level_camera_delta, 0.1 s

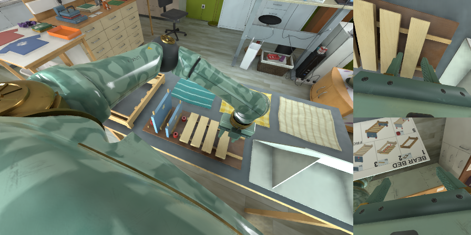R 605 159 19, 10 94 -32, 93 -20 -31, 110. L 213 485 226, -1 100 -1, 92 1 -40, 45. Base. Head 37 56. Camera 544, 0 83 56, 100 0 0

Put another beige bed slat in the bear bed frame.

R500500500 L499504501500500500500 B500500500
